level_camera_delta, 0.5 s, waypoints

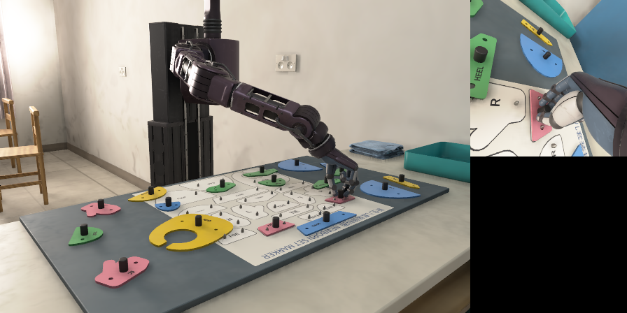R 259 301 909, 3 100 -2, 100 -3 8, 10, tips 13 26 105, 20 47 106, 5 48 106, -8 34 51, -18 34 45. Base. Camera 333, 0 23 97, 100 0 0

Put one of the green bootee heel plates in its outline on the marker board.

R497474505500498500513t500496499i500511499m500510499r500499503l500499503 B500500500
